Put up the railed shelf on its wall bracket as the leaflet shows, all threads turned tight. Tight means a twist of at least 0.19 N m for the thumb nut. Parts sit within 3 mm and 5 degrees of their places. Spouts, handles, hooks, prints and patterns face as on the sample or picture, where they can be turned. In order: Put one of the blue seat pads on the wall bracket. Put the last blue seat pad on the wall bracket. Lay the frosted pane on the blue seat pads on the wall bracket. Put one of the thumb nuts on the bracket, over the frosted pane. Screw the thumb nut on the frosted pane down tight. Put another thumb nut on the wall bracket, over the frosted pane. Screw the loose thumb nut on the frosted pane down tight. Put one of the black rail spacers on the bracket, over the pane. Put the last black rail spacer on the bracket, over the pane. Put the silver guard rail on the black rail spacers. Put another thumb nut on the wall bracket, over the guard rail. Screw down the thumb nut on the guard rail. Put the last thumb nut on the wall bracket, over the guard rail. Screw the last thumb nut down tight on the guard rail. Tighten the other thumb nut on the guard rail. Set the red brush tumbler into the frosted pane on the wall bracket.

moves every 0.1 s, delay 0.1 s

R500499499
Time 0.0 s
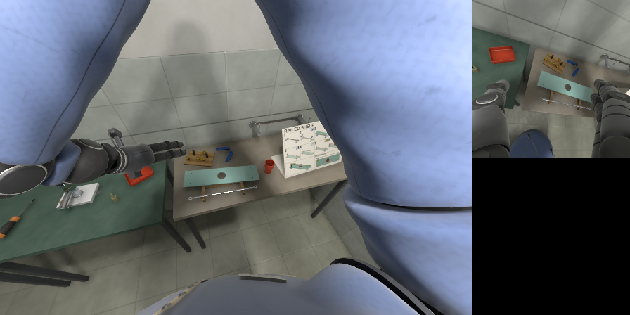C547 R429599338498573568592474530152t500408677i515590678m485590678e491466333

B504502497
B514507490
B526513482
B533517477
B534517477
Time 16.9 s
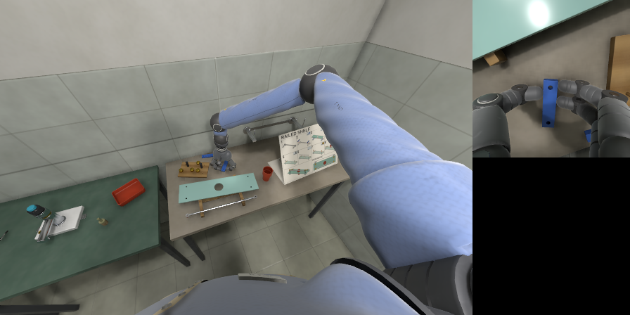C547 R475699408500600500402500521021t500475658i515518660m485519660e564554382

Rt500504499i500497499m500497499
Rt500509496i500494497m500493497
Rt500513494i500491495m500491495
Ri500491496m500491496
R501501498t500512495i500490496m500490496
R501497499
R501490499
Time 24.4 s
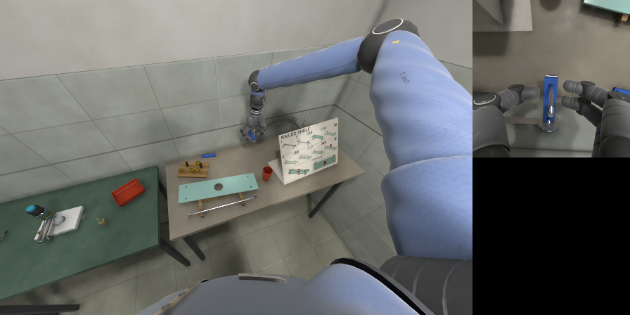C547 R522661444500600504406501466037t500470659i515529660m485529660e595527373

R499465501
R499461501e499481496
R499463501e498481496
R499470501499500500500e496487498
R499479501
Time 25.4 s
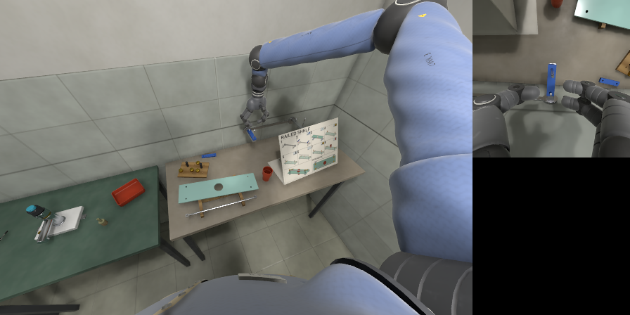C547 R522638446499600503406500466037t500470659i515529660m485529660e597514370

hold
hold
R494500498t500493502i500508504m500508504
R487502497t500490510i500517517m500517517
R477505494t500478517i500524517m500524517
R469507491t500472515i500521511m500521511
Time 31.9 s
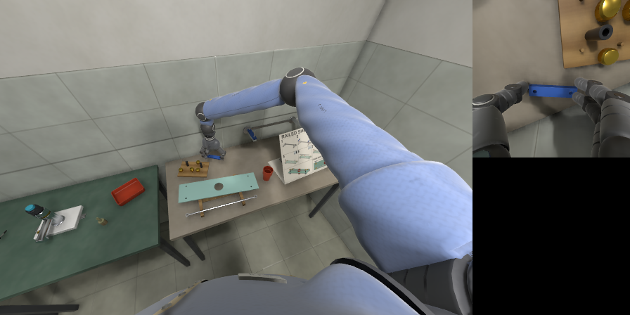C547 R458691427501599510402499522085t500445677i515553678m485553678e548556382

R500491499500498499500t500512492i500488491m500488491
R500490499500493499500t500512491i500487488m500488489
R501491499499488499500t500511487i500487486m500487486
R502493499499485499500t500512488i500489490m500489490
R502493499499483498500i500496495m500496494
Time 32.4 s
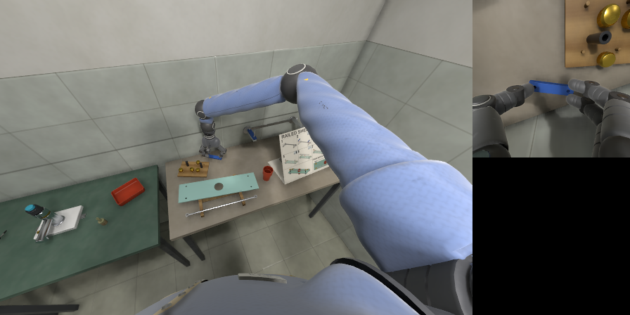C547 R459688427501600510400500509051t500461665i515534663m485535664e549553382

R502494499498482498500i500498499m500498498
R502496499498482499500t500502500m500499499e496490500
R503497499499482499500t500495507i500497499m500496499e497490500
R502496498499481499500t500493506i500498500m500498500
R502498498499481498500t500502498i500499500m500501500
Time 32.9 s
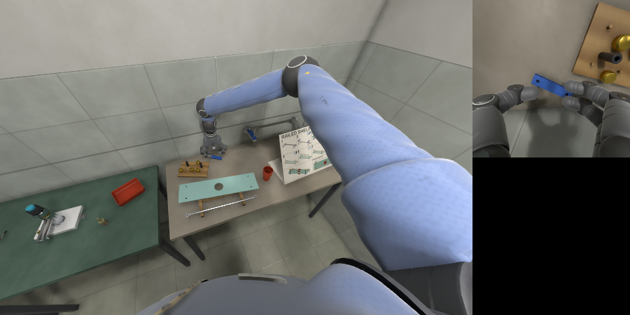C547 R461687427501600508403503475041t500466662i515530660m485530660e548547382

R502499498499482499500t500505495i500499500m500500501
R502498499499482499500m500499500
R503498499499482499500m500499500
R502498499498482499500
R503498500498482499500
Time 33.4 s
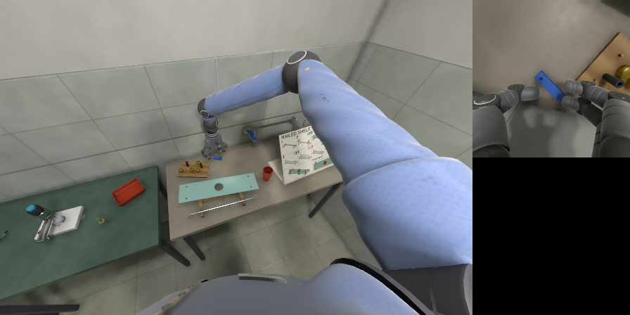C547 R462687427501600506418504443037t500469659i515529660m485529660e547544381

R502498500499482499500e493494499
R502499499499482499500
R502499500499482500500
R502498502499482500500e503508501
R502499501499482500500
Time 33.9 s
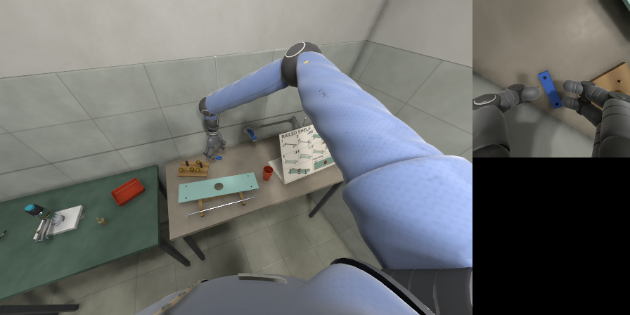C547 R464685427500600503443503418037t500469659i515529660m485529660e547541381

R502499502499482499500
R501498502499482499500e497505500
R500498502499483500500e503511501
R501499502499487500500
R500498501500491500500
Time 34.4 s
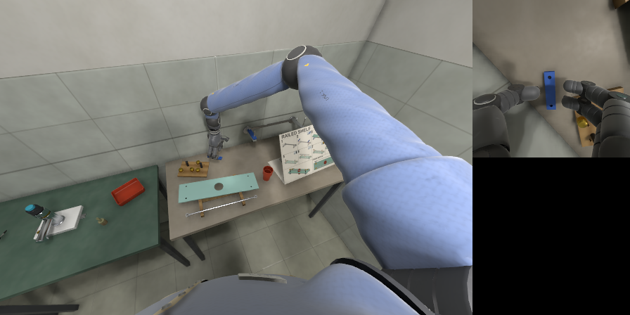C547 R465686429500600501470501404037t500469659i515529660m485529660e548542381

hold
R500498499500499500500
R500499499
hold
hold
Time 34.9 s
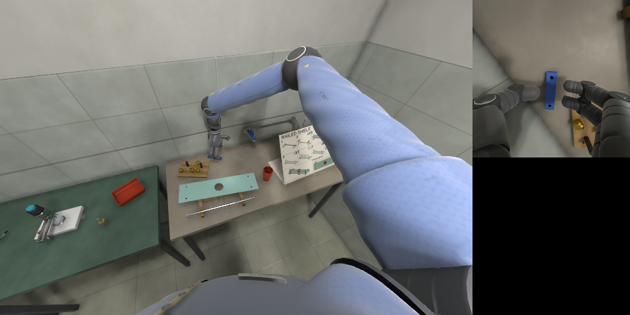C547 R465686429500600500478500402037t500469659i515529660m485529660e547543381

hold
R499502499
R500506498
R501513498
R502519499
R501520499
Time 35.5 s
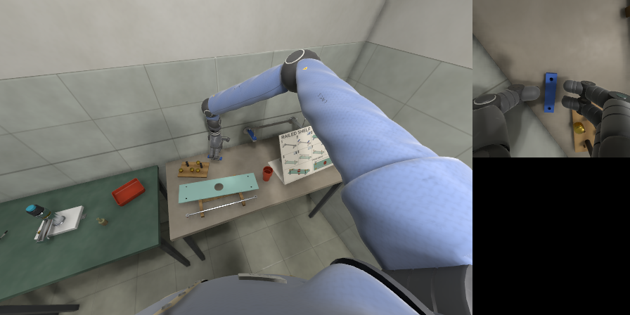C547 R465691429500600500478500402037t500469659i515529660m485529660e546547382

R500517499
R499512499
R499507499
hold
hold
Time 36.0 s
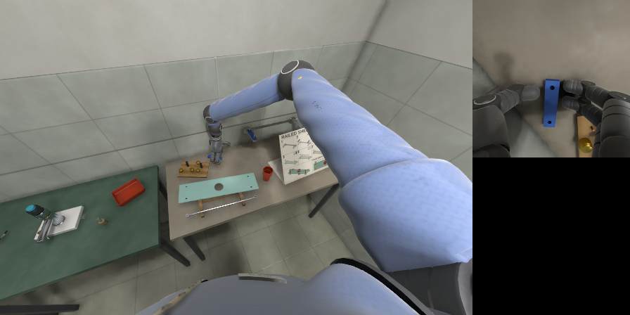C547 R466698429500600500478500402037t500469658i515529660m485529660e545551381

hold
R499501499t500504500i500496500m500496500
R499502499
Rt500504500
R500502498t500503501i500496501m500496501
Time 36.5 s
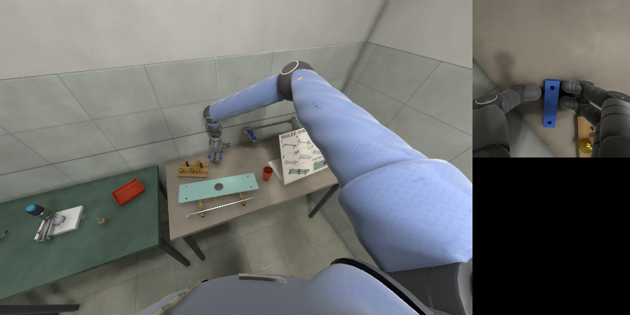C547 R465699430500600501478501402031t500472658i515526659m485526659e545552382

Ri500496501m500496501
Rt500503501i500496501m500496501
Rt500503500i500496500m500495500
Rt500504500i500495500m500495500
Rt500504500m500495500
Rt500499500i500496500m500501500
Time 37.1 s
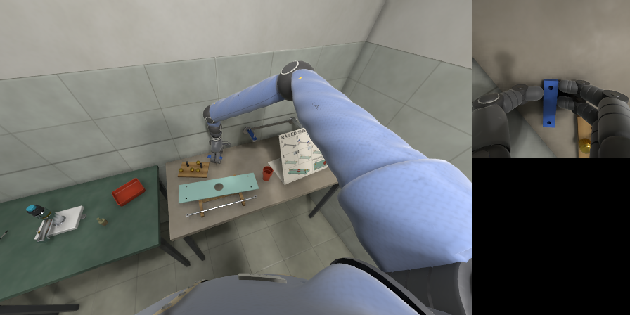C547 R466698430500600501478501402022t500476658i515520660m485520660e545552382

Rt500503498i500498499m500497499
Rt500508496i500494497m500494497
Rt500513494i500491496m500490496
hold
R500500499t500512495i500490496m500490496
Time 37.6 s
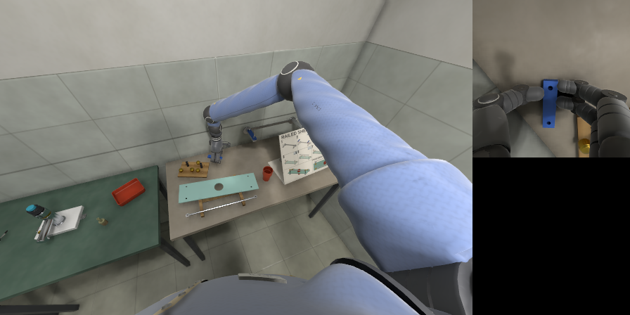C547 R466699429500600500478500402018t500478657i515518659m485519659e545552382

R500496499
R501489499
R504476498501501500500m500490496
R507465497502502500500
R513456496506503500500e523470499
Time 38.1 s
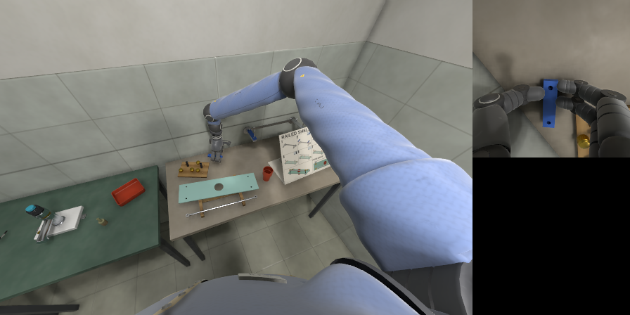C547 R467694429500600501478501403018t500478658i515518659m485518659e548548381

R518453495510505501500e532466497
R522455496513507502500e540468495
R525460496515508503500e542472493
R526463497516508504500e540476492
R528466497516509504500e542479490
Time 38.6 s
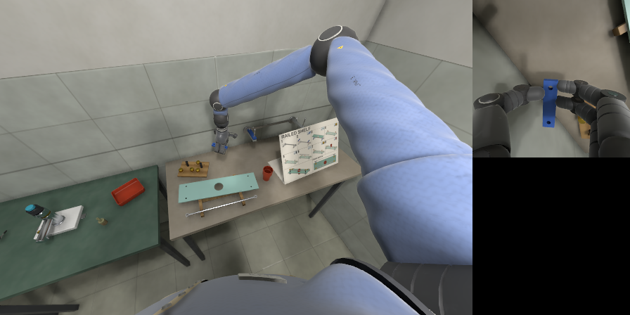C547 R478668428497597525466522409018t500478658i515518659m485518659e572526379

R530468499516509504500e541482489
R532469500516508505500e541486488
R534471501516508505500e543490487
R536473503516508506500e544494486
R539475506516508507500e546497484
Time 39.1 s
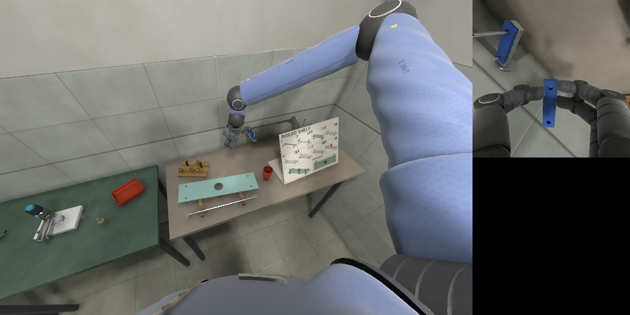C547 R494653430494586551450542424018t500478658i515518659m485518659e590518373

R541476507515507507500
R544477509513507508500
R545478511511508508500e557507474
R548480514505508508500e553504472
R548482516499508507500e551504470
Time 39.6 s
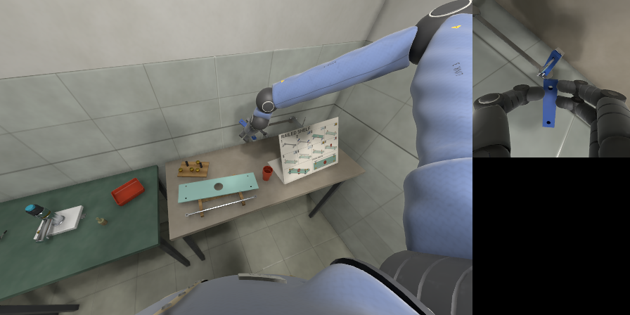C547 R520639437492569572432549446018t500478658i515518659m485518659e623518359

R547484517493507507500e552516469
R547486519488507506500e543517473
R547489521485508505500e526505481
R544491521484508504500e514498488
R541492520483508503500e505497495
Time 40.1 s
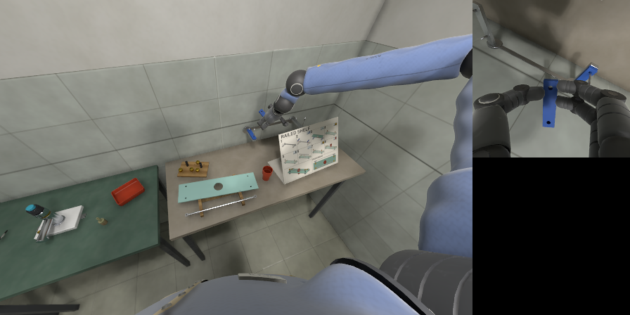C547 R544633447493579561421533449018t500478658i515518659m485518659e640521349

R541495519483508503500e499497500
R541497520483508502500e492497506
R542499520483509501500e485499512
R541501520483509501500e479501517
R540503520483509500500e472503522
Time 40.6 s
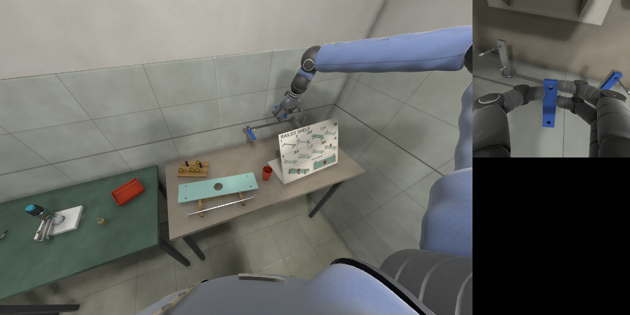C547 R567632458495594534412512454018t500478658i515518659m485518659e639519349

R540505519484509499500e465505527
R540507518485508499500
R535509515489506499500
R530512511493504498500
R520510506496502498500
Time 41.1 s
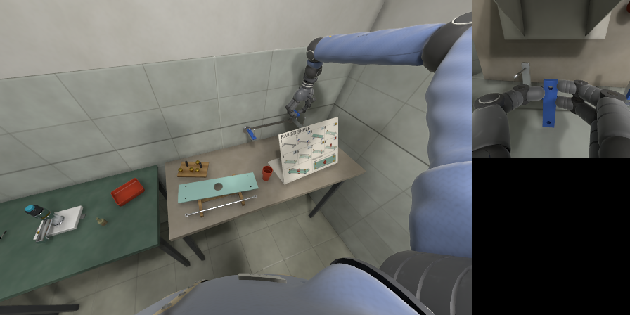C547 R591637469497600505406499467018t500478658i515518659m485518659e622523361

R511508502
R503503500
R500500499
hold
hold
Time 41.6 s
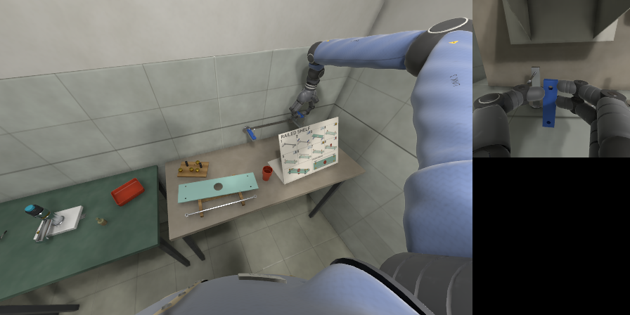C547 R596640470499600502405499468018t500478658i515518659m485518659e620525363

R503499500500500499500
R509499503
R515500506
R520500507500499499500
R518501506
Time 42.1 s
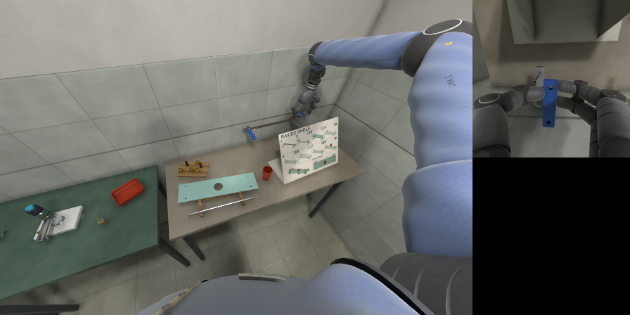C547 R601641473500600502405500468018t500478658i515518659m485518659e618527364

R512502503500499499500
R506504500
R501506499
R499506499
R499505499
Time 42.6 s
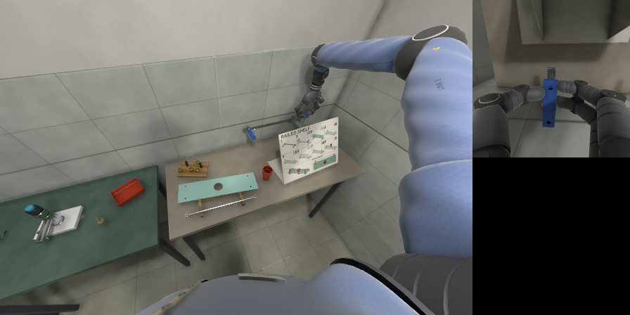C547 R606644475500600502406501466018t500478658i515518659m485518659e617530365

hold
R499499498
hold
hold
hold
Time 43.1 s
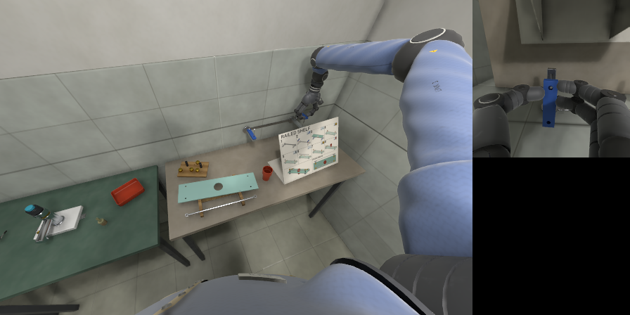C547 R606646475501600502406501466018t500478658i515518659m485518659e617530365

hold
R499497498
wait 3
R499503498
R499508498e491508506
R499514498500500501500
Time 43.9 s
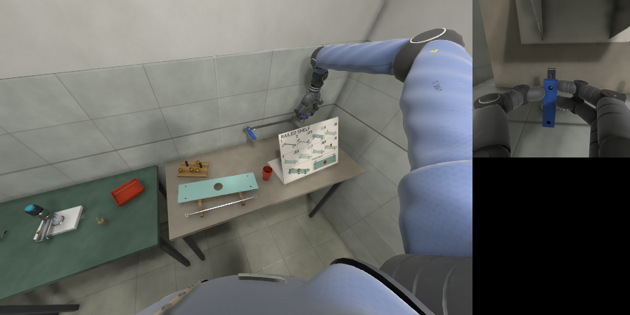C547 R606646475501600502406501466018t500478658i515518659m485518659e617530365

R499517498
R500517497e495522506
R499514497e496523505
R499510498e495521505
R499509498e494517505
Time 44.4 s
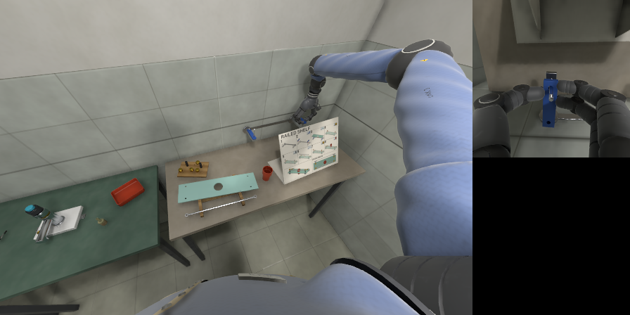C547 R606655474500600502406500466018t500478658i515518659m485518659e617536366

R499508498e492511505
R499510498e492512505
R499508498
R500507498
hold
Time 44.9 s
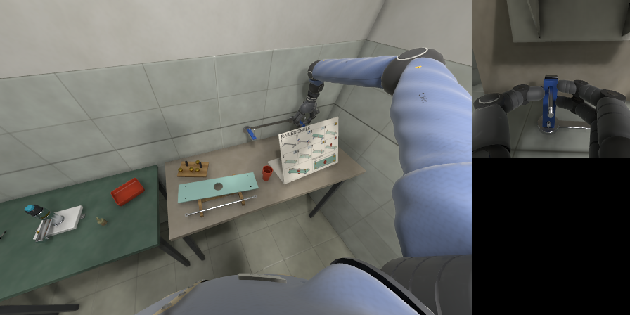C547 R606661474500600502406500466018t500478658i515518659m485518659e617540366

R499499498
hold
hold
Rt500506497i500495499m500495498
Rt500499500i500499500m500499500
Rt500498500i500501500m500501500
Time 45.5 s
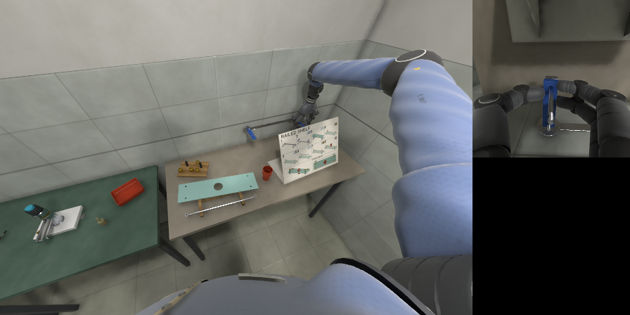C547 R606662474500600502406500466018t500478658i515518659m485518659e617541367

Rt500497500i500503500m500503500
Rt500497500i500504500m500504500
Rt500493500i500509500m500509500
Rt500495500
hold
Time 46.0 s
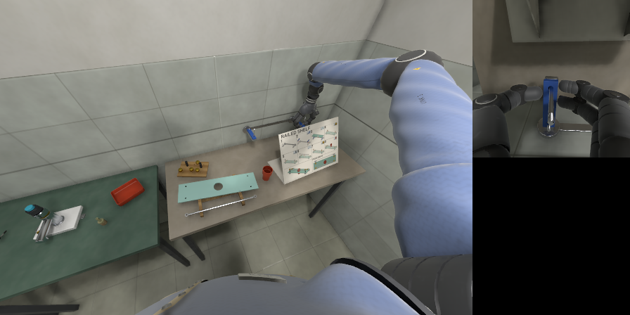C547 R606662474500600502406500466031t500471658i515525660m485525660e617541367

hold
hold
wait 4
R499496499
R499491499
R499482499
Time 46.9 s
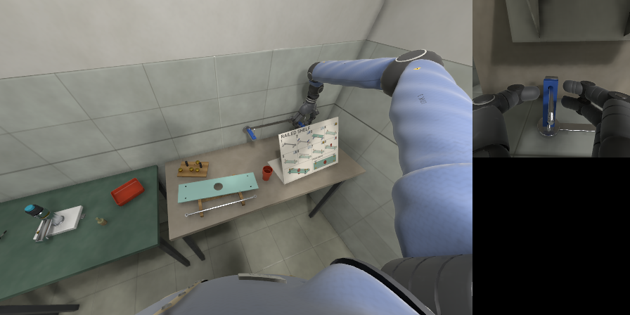C547 R606662474500600502406500466037t500469658i515528660m485529660e617540366

R499473499
R499464501
R498457502
R494456501499499500500
R488463497499499500500
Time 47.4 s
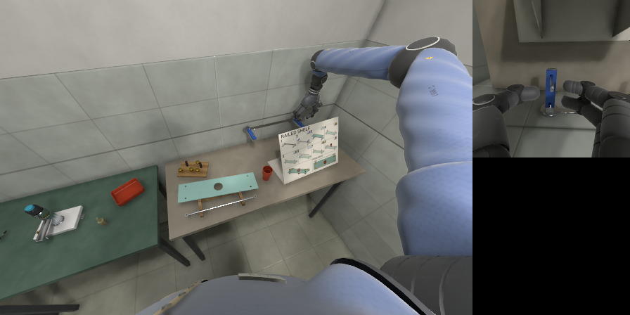C547 R606647476499600502406500466037t500469658i515528660m485529660e617533366

R478471492
R468478486e498486498
R462483482
R459484480
R461486481
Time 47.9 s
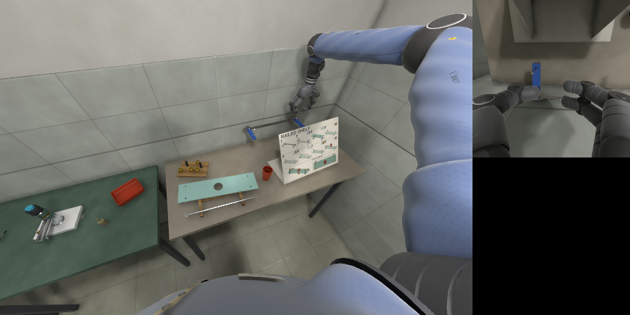C547 R593632471500600502406500465037t500469658i515528660m485529660e618523363

R466487484
R474490488
R483493492
R490496494
hold
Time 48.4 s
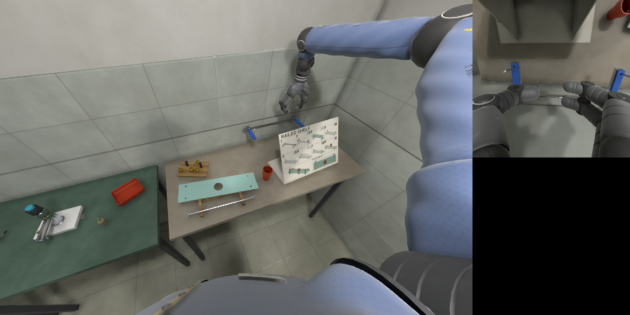C547 R577627464500600502406500466037t500469658i515528660m485529660e619520362

hold
hold
R495499495t500494502i500508504m500508504
R490502491t500491510i500517517m500516517
R482505485501499500500t500480517i500523517m500523517e503502499
